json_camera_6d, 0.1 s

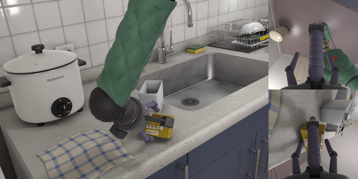R 35 96 746, 37 28 89, -29 -87 40, 84. L -129 140 139, 9 92 39, 15 -40 91, 102. Camera 1272, -9 -92 -39
{"right": {"position": [0.035, 0.096, 0.746], "rotation": [-0.883, 0.406, 0.237, -0.294, -0.870, 0.396], "gripper": 0.084}, "left": {"position": [-0.129, 0.140, 0.139], "rotation": [-0.985, 0.022, 0.169, 0.147, -0.396, 0.907], "gripper": 0.102}}

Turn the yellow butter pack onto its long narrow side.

{"right": {"position": [0.032, 0.098, 0.738], "rotation": [-0.886, 0.403, 0.230, -0.289, -0.867, 0.407], "gripper": 0.088}, "left": {"position": [-0.129, 0.140, 0.138], "rotation": [-0.985, 0.021, 0.169, 0.147, -0.397, 0.906], "gripper": 0.102}}
